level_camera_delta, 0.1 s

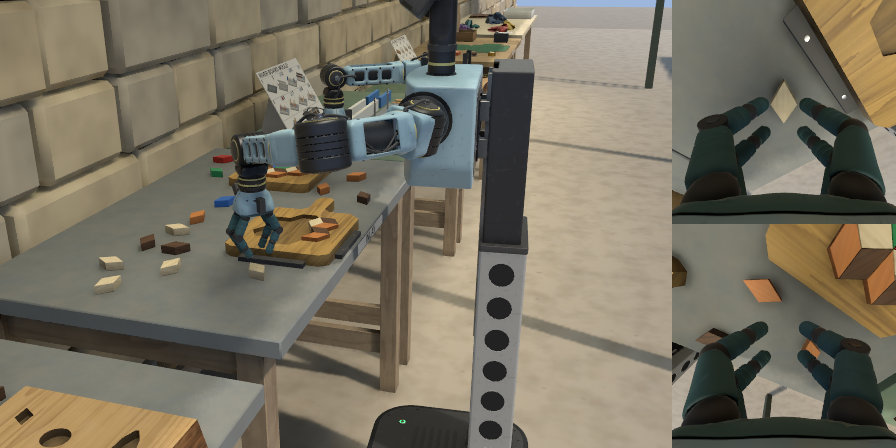R -12 558 2101, 0 100 0, -24 0 97, 31, tips 19 -24 131, 19 23 131, -19 24 131, -19 -24 131. L -184 603 1470, 0 100 0, 86 0 51, 31, tips 18 24 131, 19 -23 131, -19 -24 131, -19 24 131. Base. Camera 672, 0 35 94, 100 1 0

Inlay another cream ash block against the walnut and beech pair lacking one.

R500500500500500500500t500500500i500500500m500500500r500500500 L501513499500500500499t500500500i500501500m500499500r500499500
